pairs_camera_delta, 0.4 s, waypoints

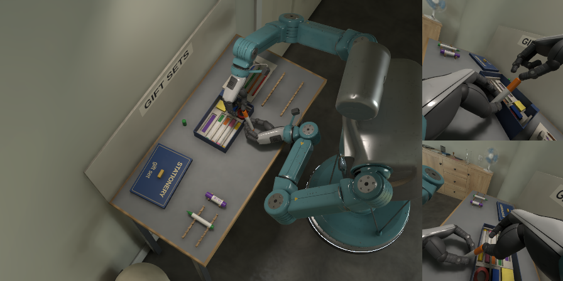R 99 -106 1875, 28 62 73, -76 61 -23, 7, tips 17 33 123, 15 66 125, 6 43 74. L 141 -61 1938, -60 -49 63, 75 -63 21, 10, tips 15 -34 123, 24 -59 125, 6 -59 125. Base. Camera 1799, -7 -41 -91

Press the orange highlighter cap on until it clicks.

R: position x=+0 y=-1 z=+1 rotation rx=+0.4 ry=+0.0 rz=-0.5 grip=+8 thumb thumb_x=-5 thumb_y=-8 thumb_z=+3 index index_x=+0 index_y=+0 index_z=+0 middle middle_x=+0 middle_y=+0 middle_z=+0 | L: position x=+1 y=-2 z=+1 rotation rx=+0.1 ry=+0.2 rz=+0.2 grip=-10 thumb thumb_x=+1 thumb_y=-13 thumb_z=-4 index index_x=-2 index_y=+9 index_z=-3 middle middle_x=+0 middle_y=+7 middle_z=-3 | base forward=+0 left=+0 turn_left=+0.0
